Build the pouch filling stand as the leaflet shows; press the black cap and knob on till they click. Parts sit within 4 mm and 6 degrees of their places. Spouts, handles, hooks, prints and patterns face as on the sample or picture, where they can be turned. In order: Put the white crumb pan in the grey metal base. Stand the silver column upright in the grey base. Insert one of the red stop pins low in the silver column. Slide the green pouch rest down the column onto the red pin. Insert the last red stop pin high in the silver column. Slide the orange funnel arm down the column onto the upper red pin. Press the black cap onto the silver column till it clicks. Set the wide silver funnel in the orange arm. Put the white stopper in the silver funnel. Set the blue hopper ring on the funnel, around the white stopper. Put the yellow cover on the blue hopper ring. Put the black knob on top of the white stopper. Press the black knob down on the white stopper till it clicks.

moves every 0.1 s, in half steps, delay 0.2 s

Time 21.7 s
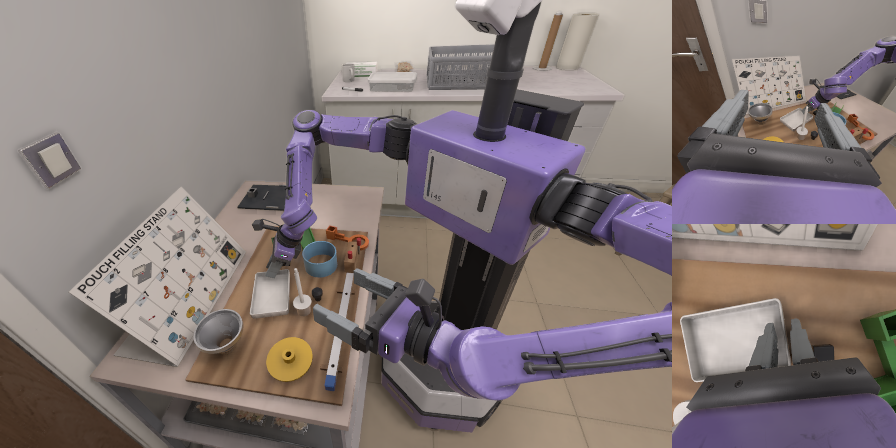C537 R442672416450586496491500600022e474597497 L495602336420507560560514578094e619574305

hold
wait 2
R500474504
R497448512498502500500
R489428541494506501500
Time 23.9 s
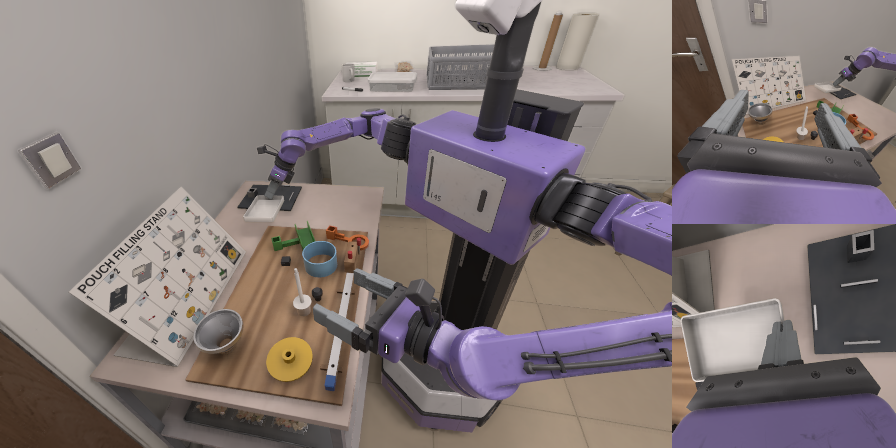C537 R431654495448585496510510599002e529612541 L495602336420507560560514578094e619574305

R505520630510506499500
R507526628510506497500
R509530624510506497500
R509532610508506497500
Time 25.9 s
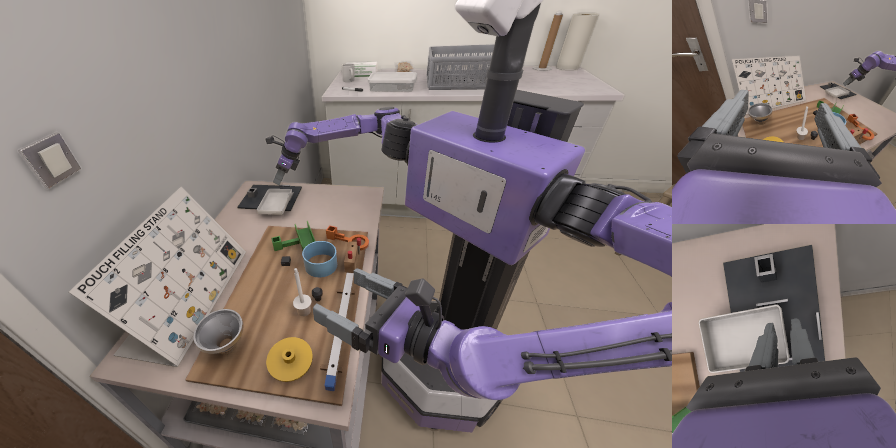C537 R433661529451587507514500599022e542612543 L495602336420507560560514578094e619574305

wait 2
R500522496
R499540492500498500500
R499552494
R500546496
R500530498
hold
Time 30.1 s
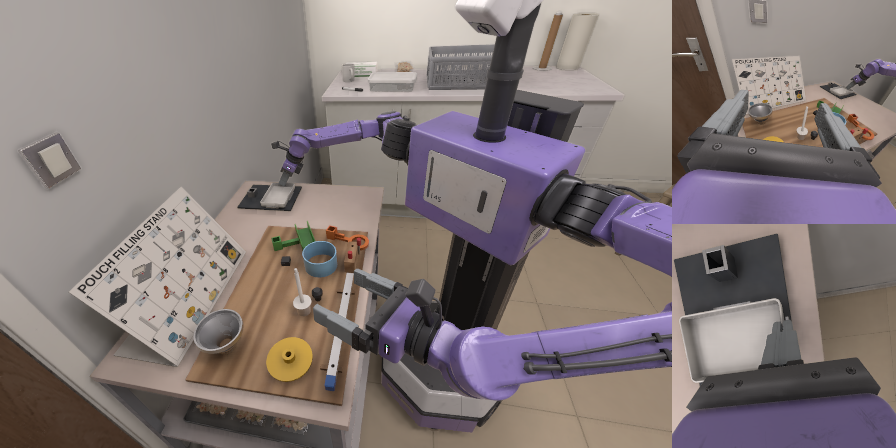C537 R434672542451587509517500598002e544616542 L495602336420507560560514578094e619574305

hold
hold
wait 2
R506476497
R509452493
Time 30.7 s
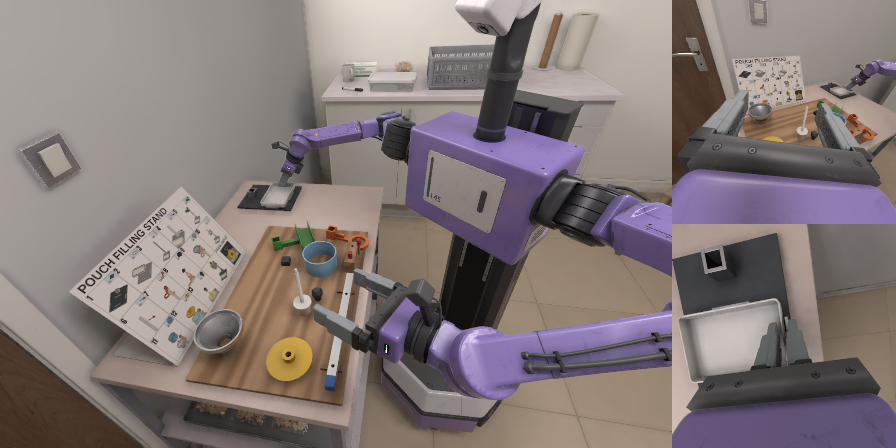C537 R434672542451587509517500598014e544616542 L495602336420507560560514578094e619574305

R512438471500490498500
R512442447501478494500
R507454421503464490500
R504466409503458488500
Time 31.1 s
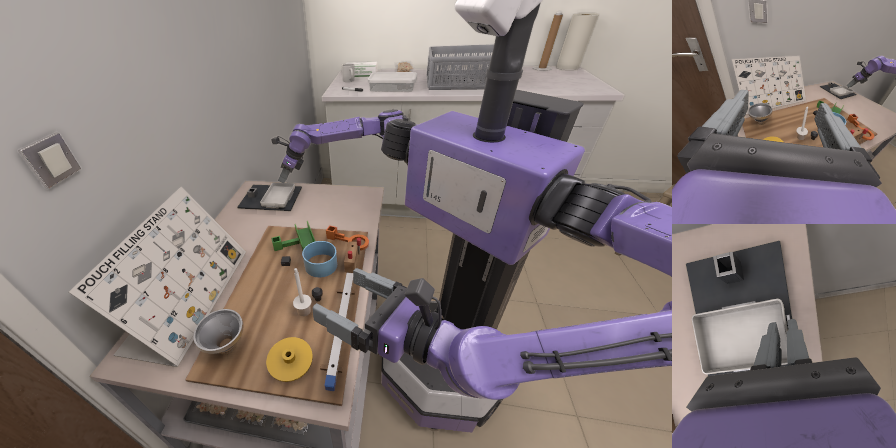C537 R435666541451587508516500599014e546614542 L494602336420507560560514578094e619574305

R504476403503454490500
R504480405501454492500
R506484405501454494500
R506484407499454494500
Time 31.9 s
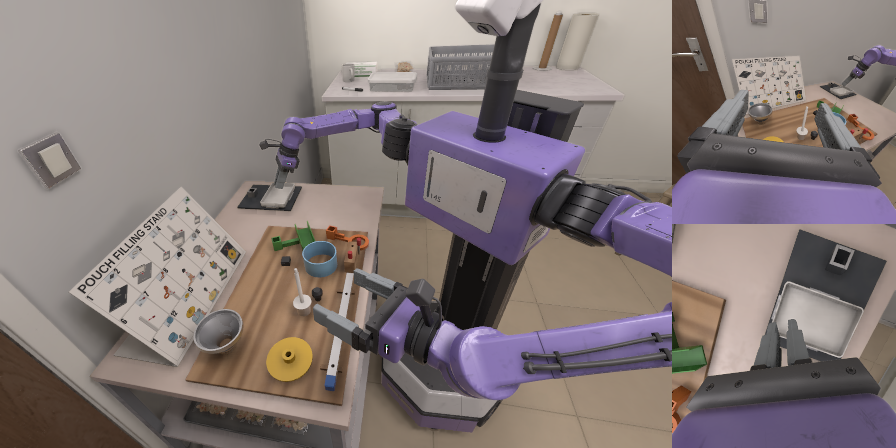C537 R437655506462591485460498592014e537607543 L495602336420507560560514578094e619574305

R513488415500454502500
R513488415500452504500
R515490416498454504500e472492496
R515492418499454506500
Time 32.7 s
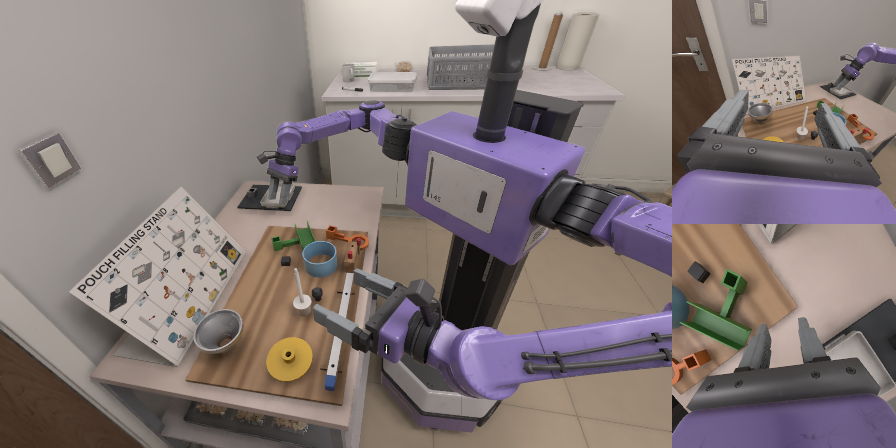C537 R442652476472590466416494554040e526605542 L495602336420507560560514578094e619574305

R520492426497456512500
R522494424497456512500
R524494428497456514500
R522494428495456516500
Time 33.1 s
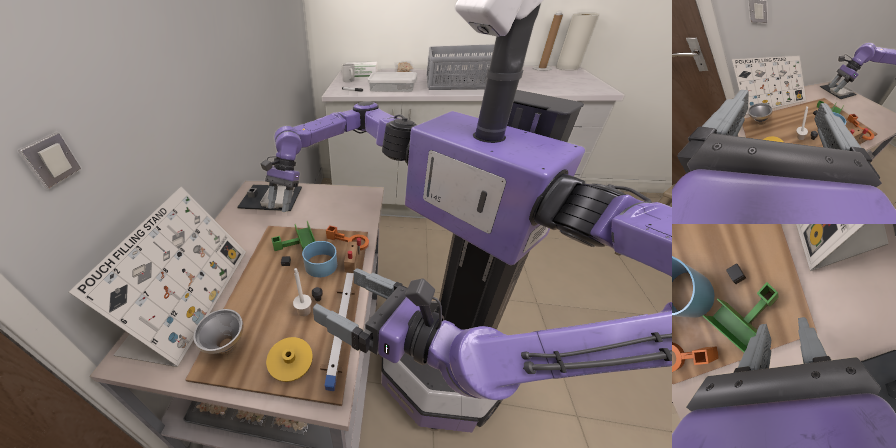C537 R445650462477588458405488528040e520605540 L495602336420507560560514578094e619574305

R524494430495456516500
R524496430496456518500
R524496432498458518500
R526498434498458518500
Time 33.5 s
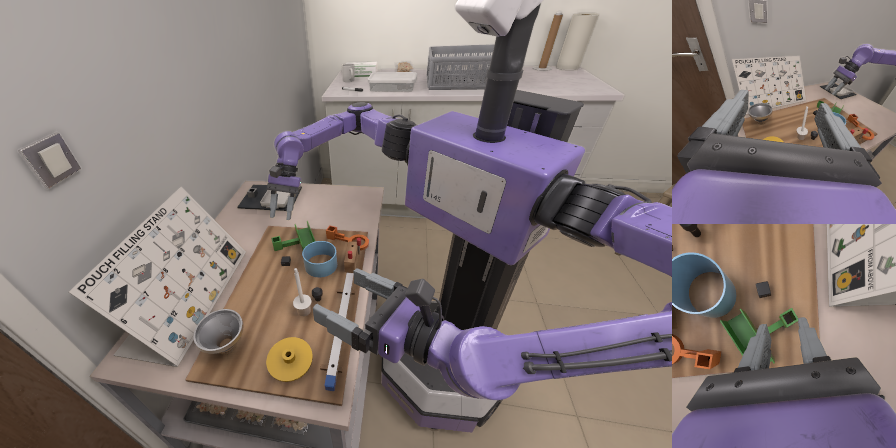C537 R449649449481585450402479502040e515605538 L495602336420507560560514578094e619574305

R527496436498458520500
R529498437496458522500
R529498437496460522500
R529498439496460522500
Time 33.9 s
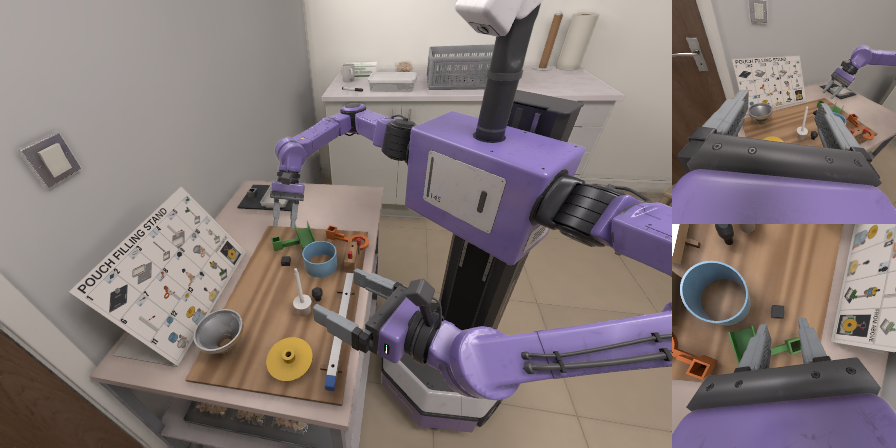C537 R453649438485582445407469479040e510605536 L495602336420507560560514578094e619574305

R529498439496460522500
R529498441496460524500
R531500443496462524500
R531500443498462526500
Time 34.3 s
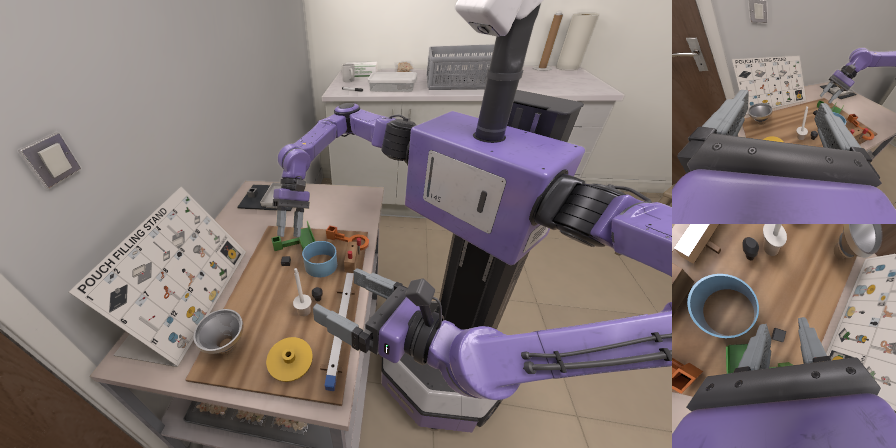C537 R459649425488579439423454456040e503603533 L495602336420507560560514578094e619574305

R531502445498462526500
R533502445498462528500
R534504449498462528500
R534502449498464528500
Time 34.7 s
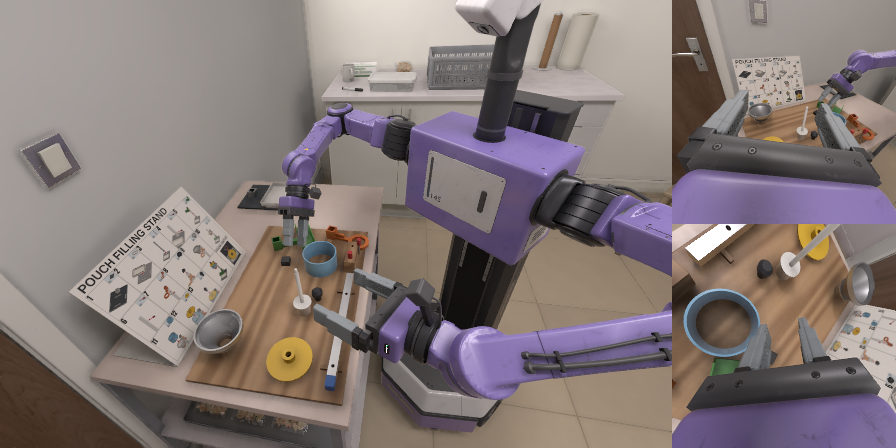C537 R464649416490576436442444442040e499602530 L495602336420507560560514578094e619574305

R532502451498464528500
R532504451498464528500
R532506453499464530500
R532506453499464530500
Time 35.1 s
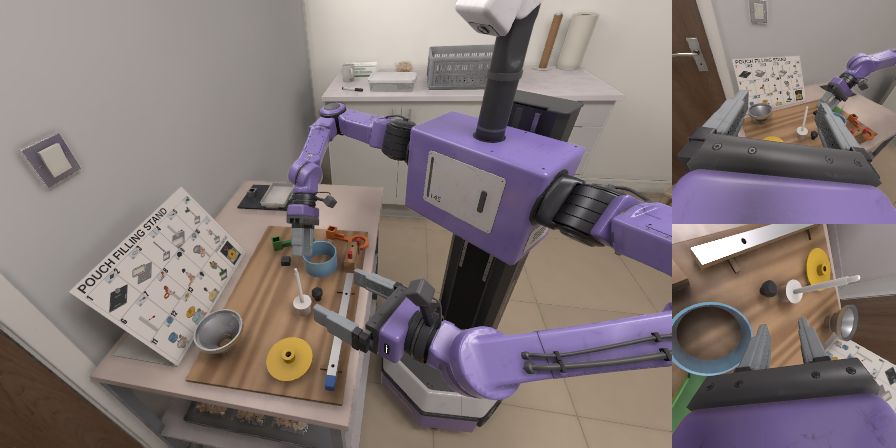C537 R470649407492574434467435431040e493600525 L495602336420507560560514578094e619574305

R532504455501464530500
R532506455501466530500
R530506457501466530500e468496459
R530508457501466532500e470496458
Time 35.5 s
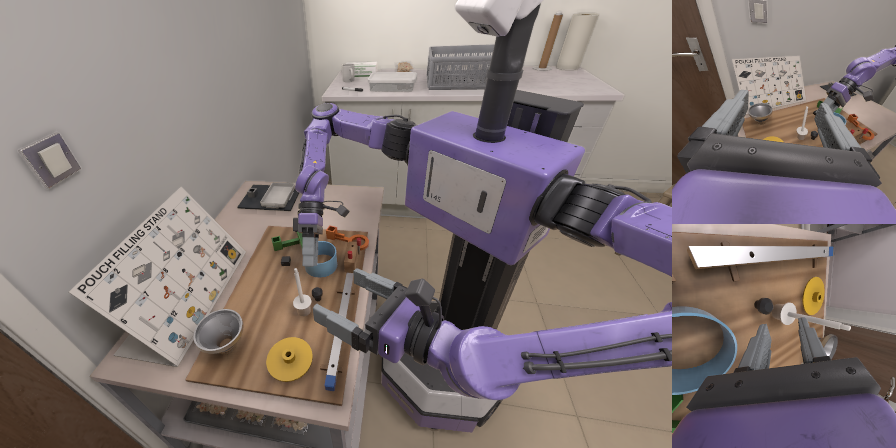C537 R476650397494573432500432427040e485598516 L495602336420507560560514578094e619574305

R529508459503466532500e470498454
R529508459503466532500
R529508459503466532500
R527510460503466532500
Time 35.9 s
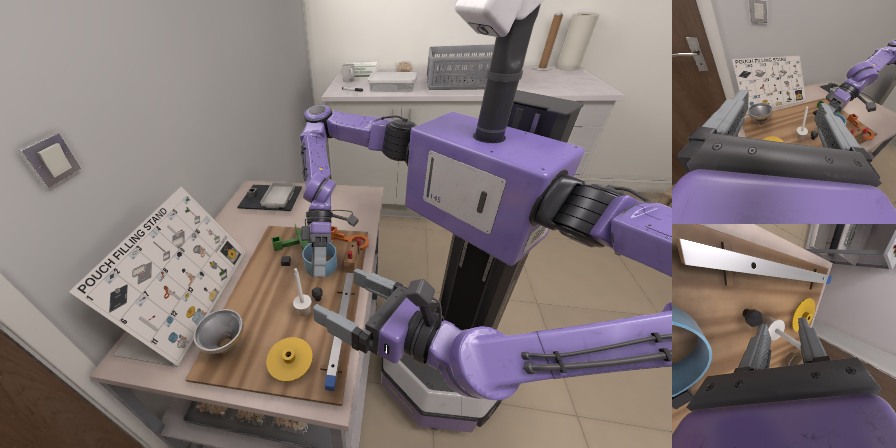C537 R481652389494573431529436429040e480597508 L495602336420507560560514578094e619574305

R525510460505468532500
R523510460505468532500
R523510460507468532500
R521512462507466532500
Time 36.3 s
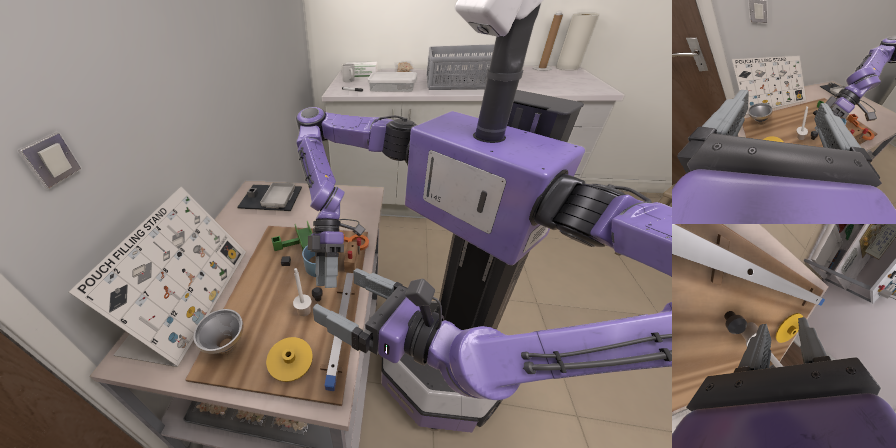C537 R486654382494573432555446437040e475595499 L495602336420507560560514579094e619574305

R519512462507466532500
R517514462507468532500
R515512461507468532500
R513514461509468531500e491486437
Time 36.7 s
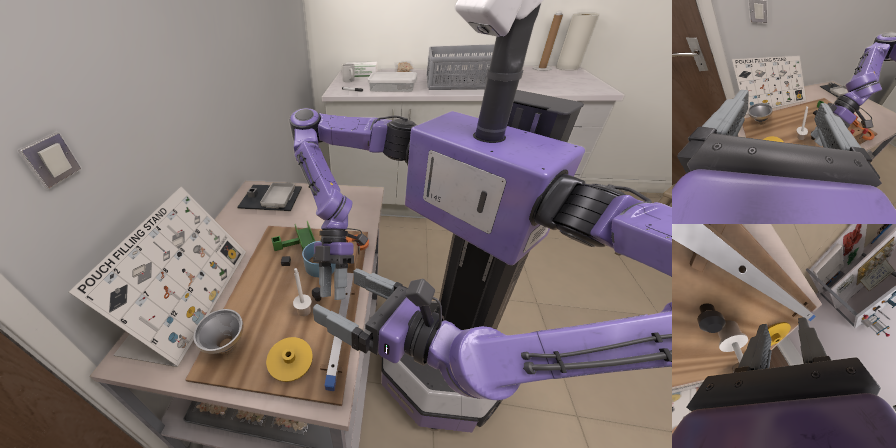C537 R490656375493575434577462449040e471592488 L495602336420507560560514579094e619574305

R511514461509466531500
R507514461509468531500
R505512463509470529500
R503510468508474523500
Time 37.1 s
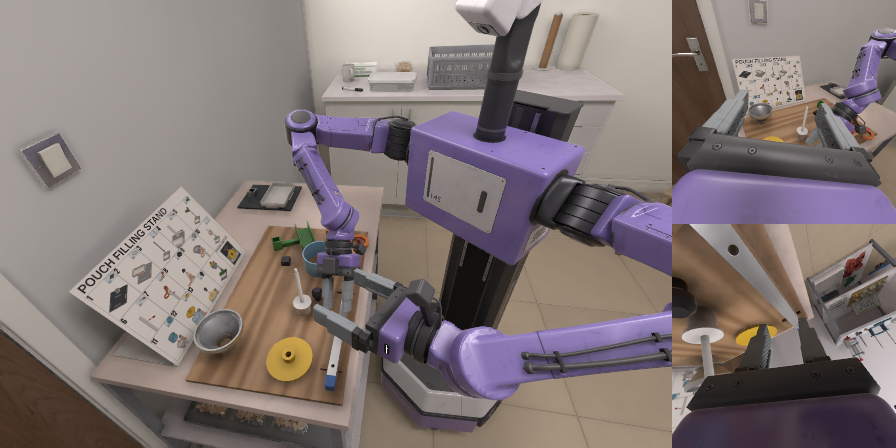C537 R492658368492576436590479463040e470590479 L495602336420507560560514579094e619574305

R502508476508480517500
R499504484505486512500
R499502490503492508500
R499502494503494506500
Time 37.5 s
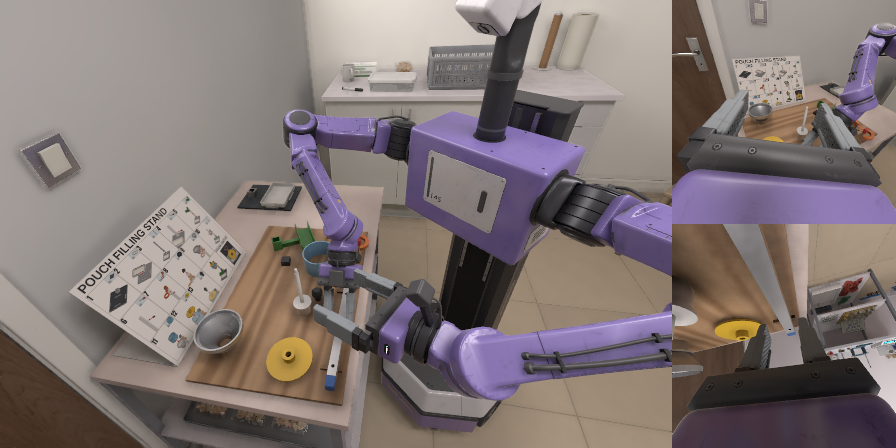C537 R492661362490579439598496479040e470586468 L495602336420507560560514579094e619574305

R500502496
hold
hold
hold
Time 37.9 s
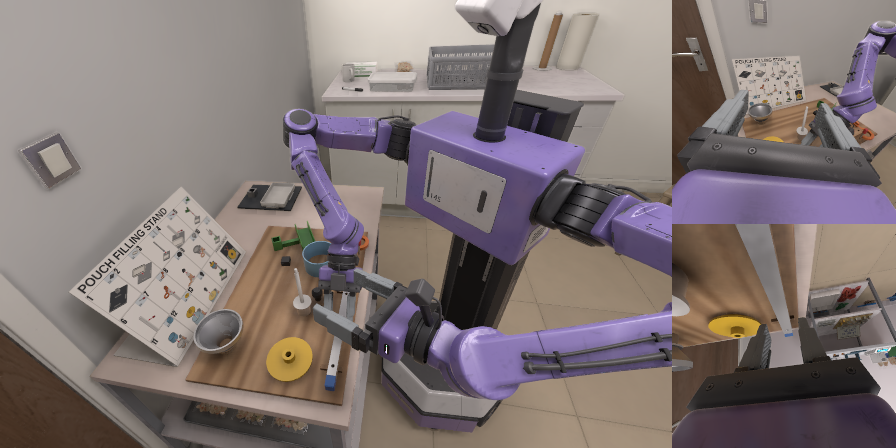C537 R492661361490579440599500483040e471585466 L495602336420507560560514578094e619574305

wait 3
R500522500
R498542500500502502500
R498554500e495536488
R498546498
R500530500
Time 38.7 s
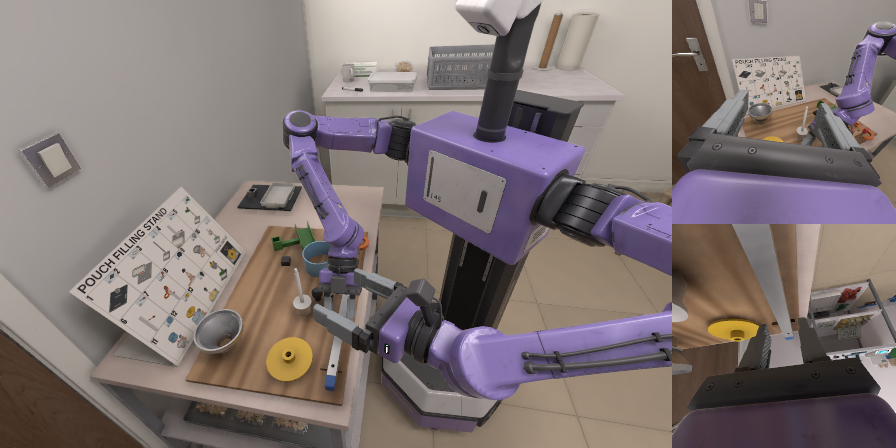C537 R492666361489579440598500482040e470588465 L495602336420507560560514578094e619574305

hold
hold
R500500500500500500460
R500500500
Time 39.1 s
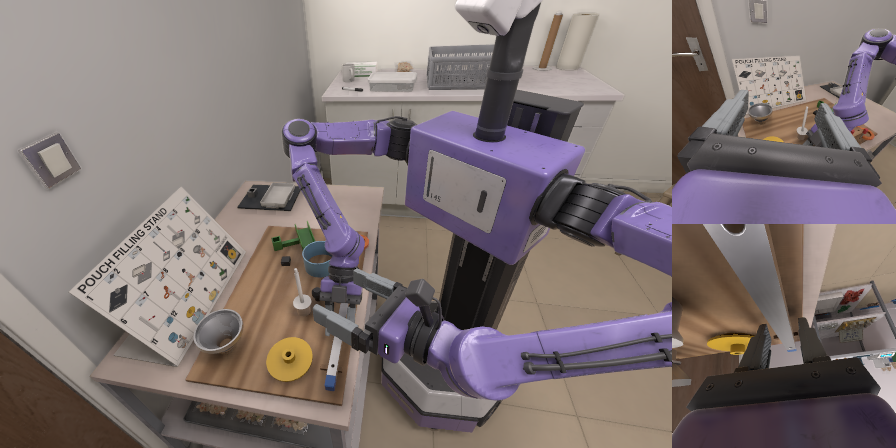C537 R492671360489579440598501482040e470591464 L495602336420507560560514578094e619574305

hold
hold
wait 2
R500472500
R502440502500502498500
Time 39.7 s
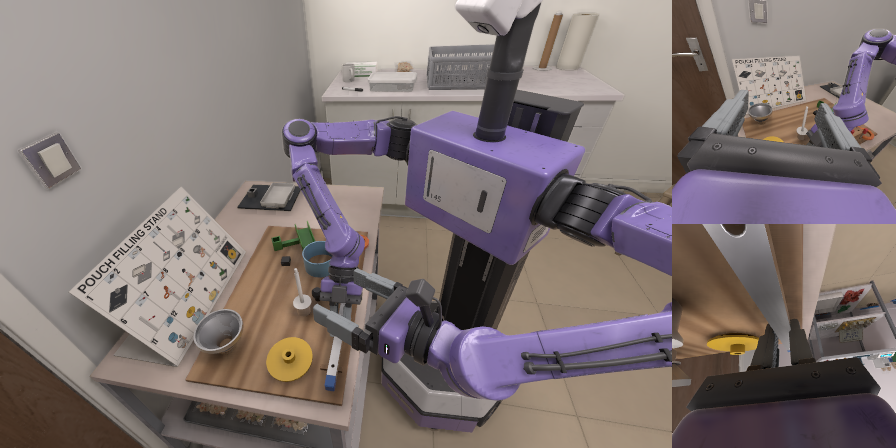C537 R492671360489579440598500482020e470591464 L495602336420507560560514578094e619574305

R506402505501508492500
R515386513505516486500e509444529
R520390518506524477500e511452529
R522408524508530473500
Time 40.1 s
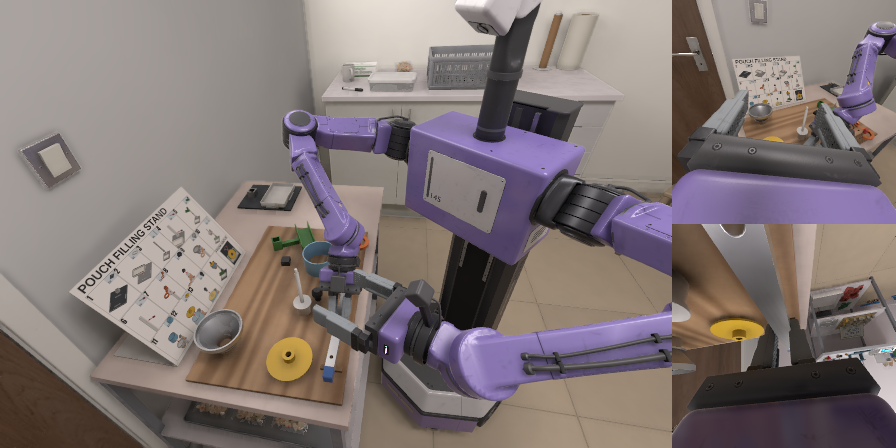C537 R493657361489580441597497477020e471583467 L494602336420507560560514578094e619574305

R520430526510534471500
R518444527510536473500
R518454527510536473500
R516462529510536473500
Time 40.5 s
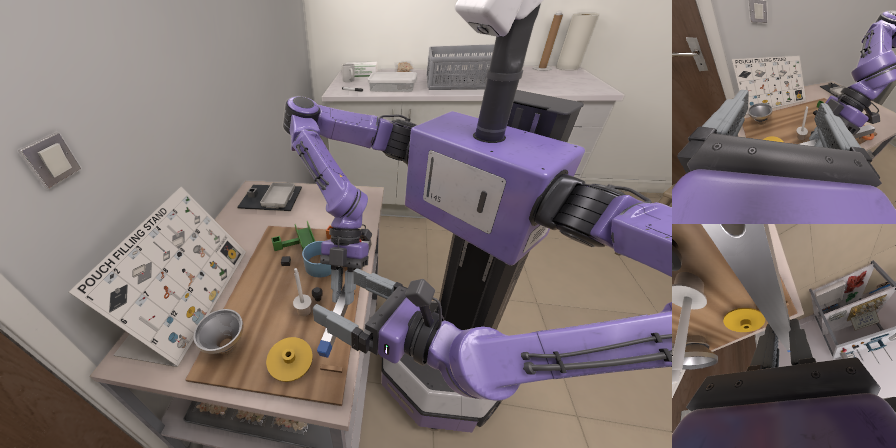C537 R496643366492585447589483458020e473577472 L494602336420507560560514578094e619574305

R515468529510536473500
R513472529510538475500
R511474529510538477500
R511478529512538477500
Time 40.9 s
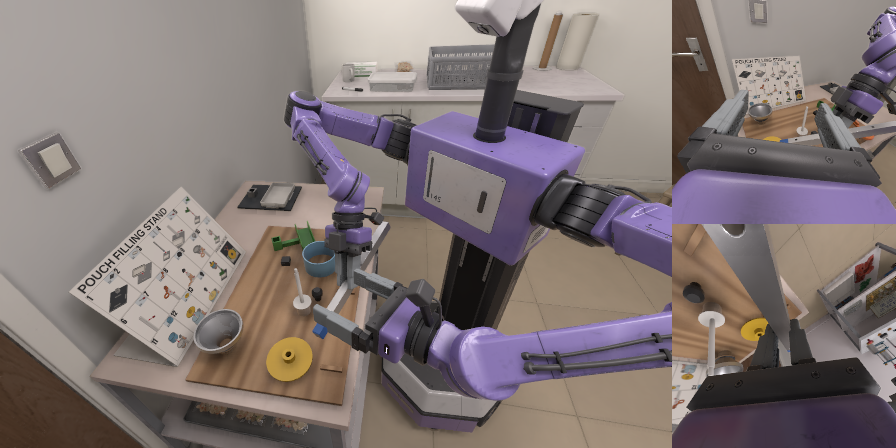C537 R499636371495589454573472438020e474574474 L494602336420507560560514578094e619574305

R509480529512538479500
R507482532510540479500
R505484532510540481500
R505486532510540481500
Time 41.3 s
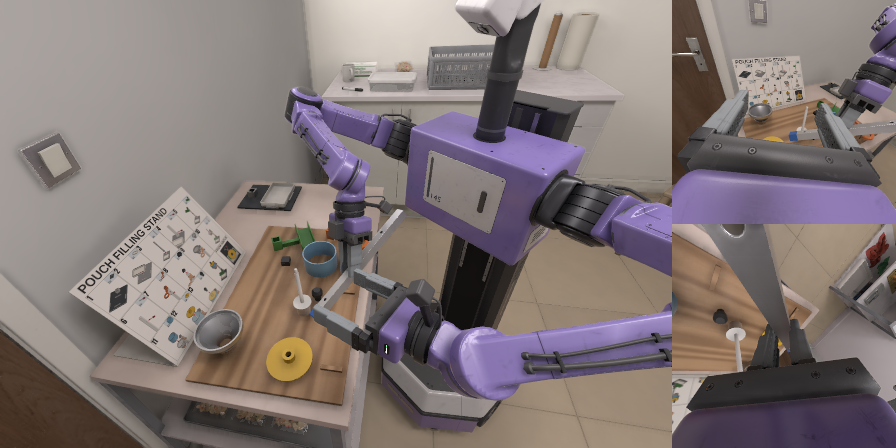C537 R501633376496592461554469422020e474573476 L495602336420507560560514578094e619574305

R505488532512540481500
R503490532513540483500
R501490532513540483500
R501490532511540485500
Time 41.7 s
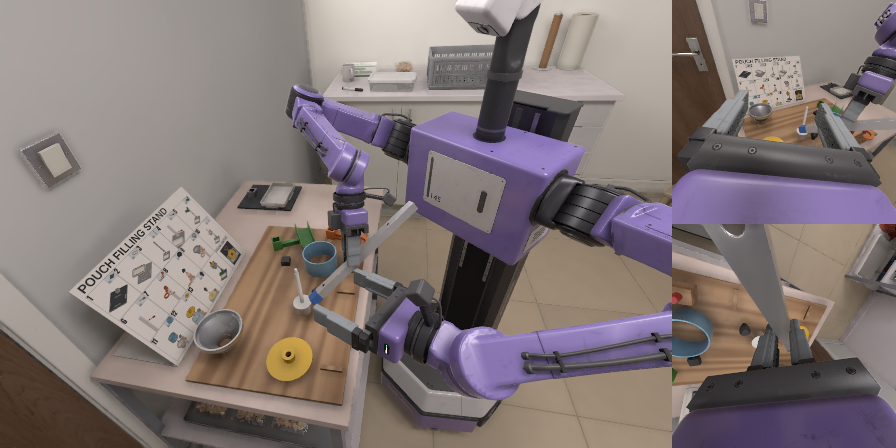C537 R501631382499595469525470408020e475572479 L495602336420507560560514578094e619574305

R499490534511542485500
R497492534513542487500
R497494534513542487500
R495494533513542489500
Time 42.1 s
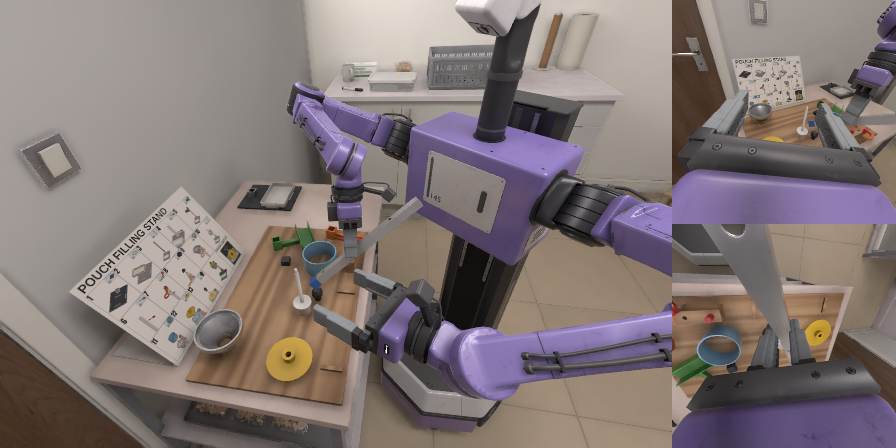C537 R501629388500597476497476403020e476571481 L495602336420507560560514578094e619574305

R495494533511542489500e499506516
R493494535511542489500
R491496535513544491500
R489496535513544493500
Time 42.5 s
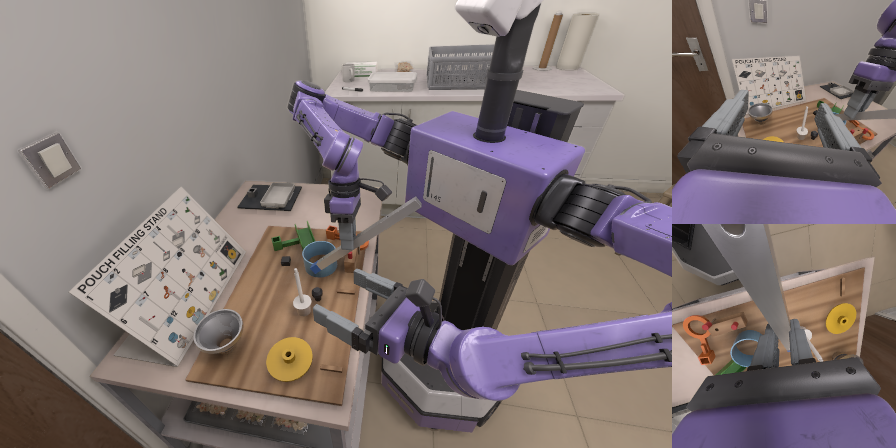C537 R501628393502598482473483405020e476571483 L495602336420507560560514578094e619574305

R489498533513544493500
R489498535511542493500
R487498535512542495500
R487498537512544495500
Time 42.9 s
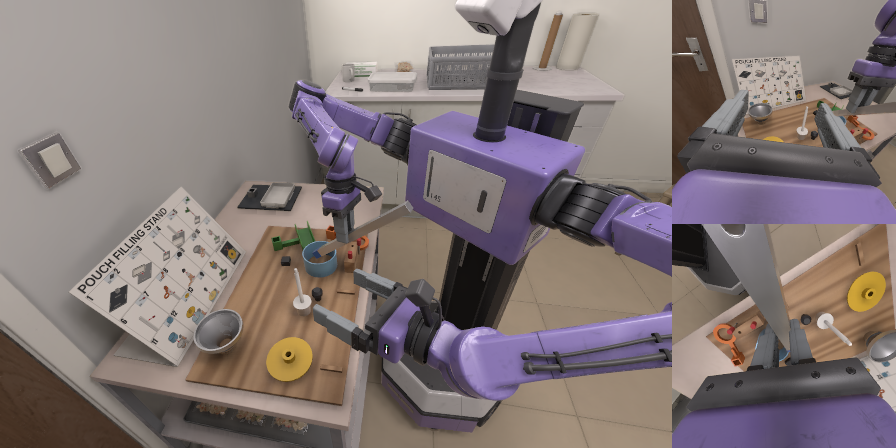C537 R498628400503599490445494417020e477572487 L495602336420507560560514578094e619574305

R485498535514544497500
R483498536514544497500
R481498536514544499500
R481498536512544499500
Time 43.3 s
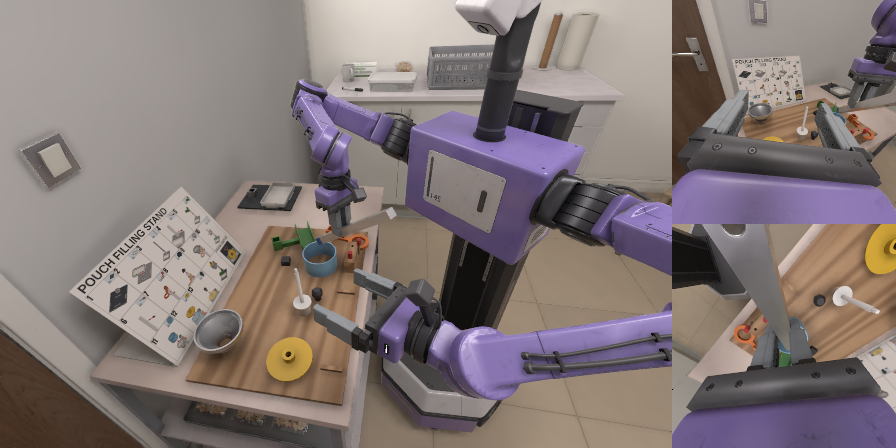C537 R496628407504600498424501435020e477572491 L495602336420507560560514578094e619574305

R481500538512544499500
R481500538512542501500
R479500538512542501500
R477502536514544503500
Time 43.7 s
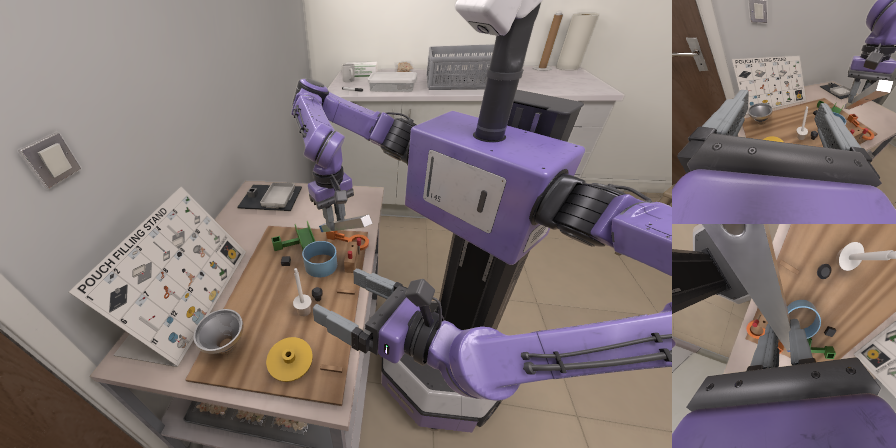C537 R492628413505600503410506456020e478572494 L495602336420507560560514578094e619574305

R475502536514544503500
R475502538512544505500
R475500538512542505500
R475500538513542507500
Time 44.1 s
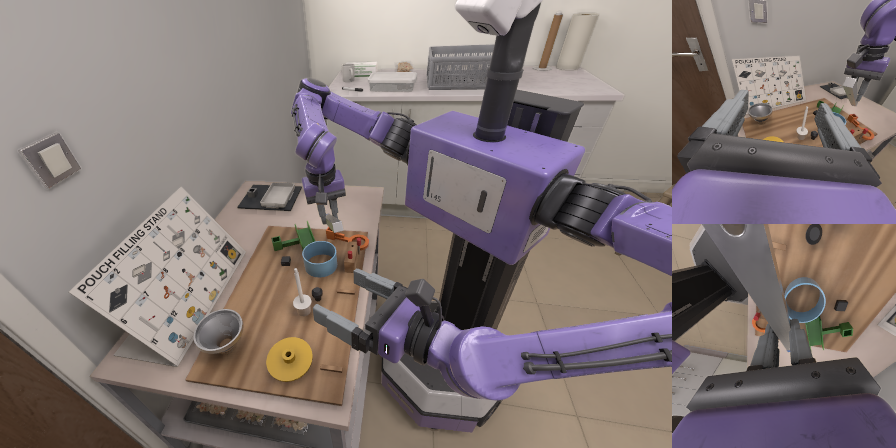C537 R488628420505599511402507483020e479573497 L495602336420507560560514578094e619574305

R471500539513542507500
R471502539513544509500
R469502539513544509500
R469502539513542509500
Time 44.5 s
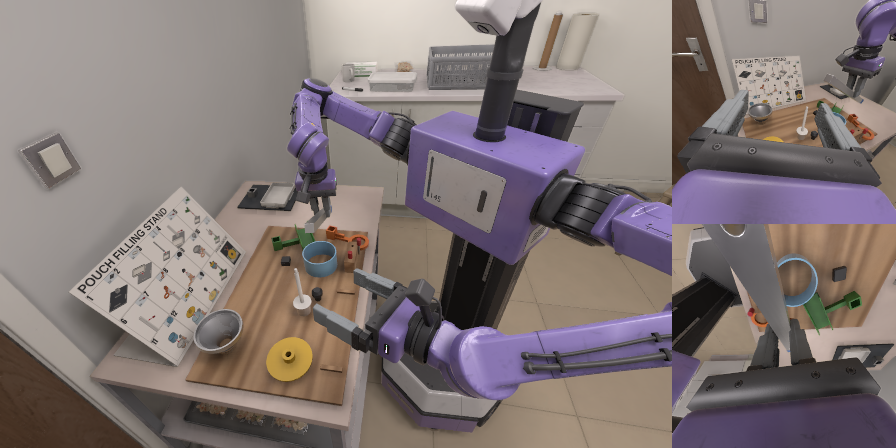C537 R483629428505598518401503514020e481575502 L495602336420507560560514578094e619574305

R467502539513542509500
R467502539513542511500
R465502539513542511500
R465502539513542513500
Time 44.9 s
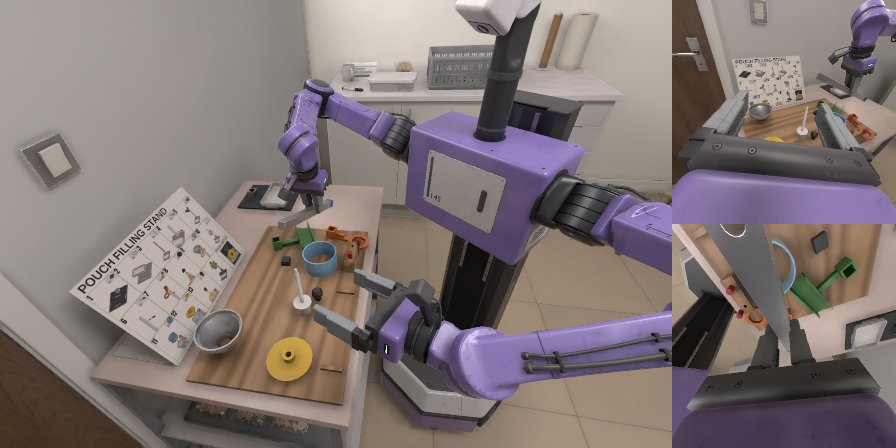C537 R477630435506597524409495540020e482576505 L494602336420507560560514578094e619574305

R463502539513542513500
R463504539513542515500
R461504539513542515500
R461504539513540515500
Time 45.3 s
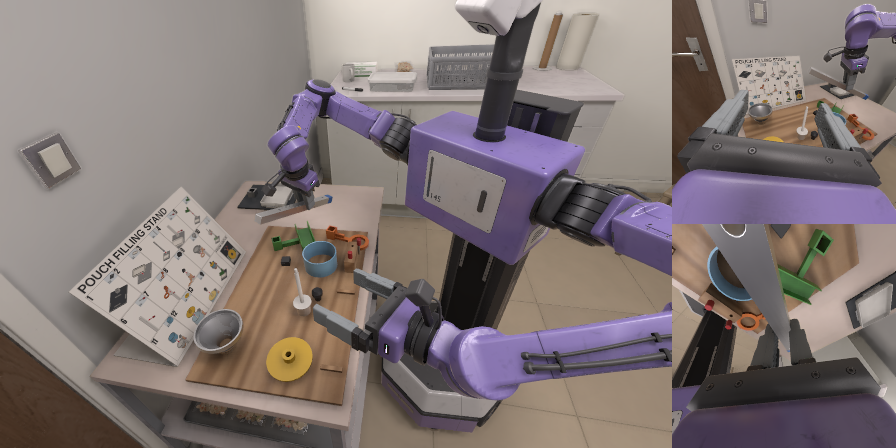C537 R470630442506595530423485562020e483577508 L494602336420507560560514578094e619574305

R461502539513540515500
R459502540511540517500
R459502540512540519500
R457502540512540519500
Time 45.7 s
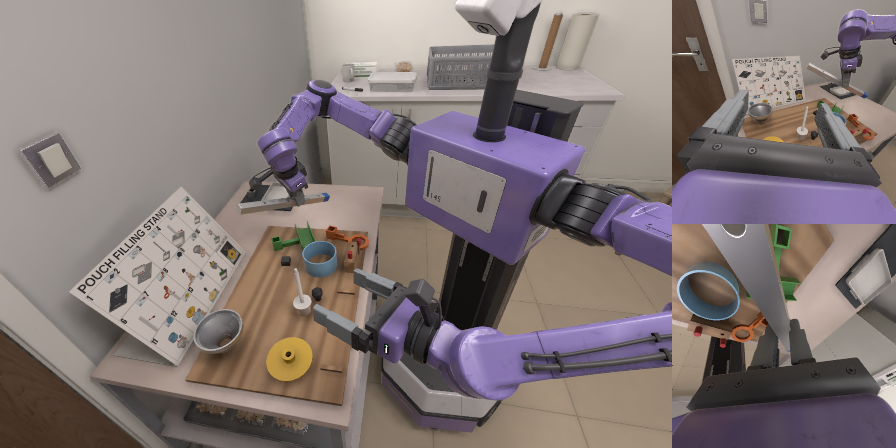C537 R464631449506593536441474577020e484577510 L494602336420507560560514578094e619574305

R457502542514540519500
R455502540514540519500
R455504540514540519500e500508504
R455504540512538519500
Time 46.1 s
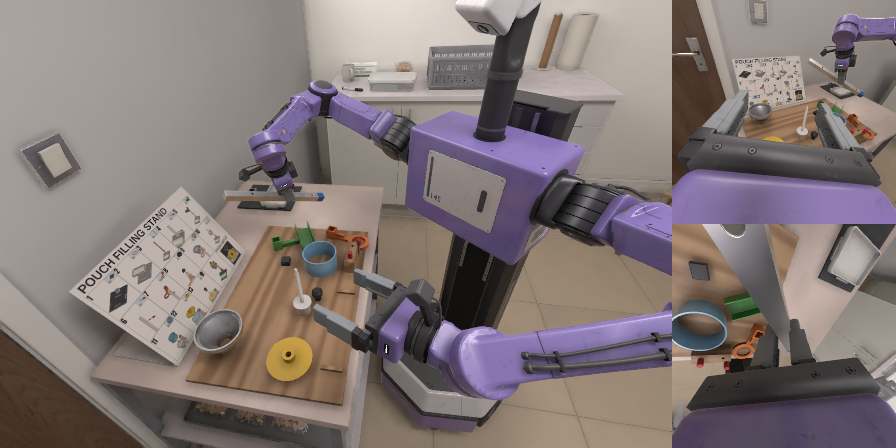C537 R455632457506591542469462587020e485578511 L494602336420507560560514578094e619574305

R455504542512538521500
R453502542514538523500
R453502540514538523500
R453502540514538523500
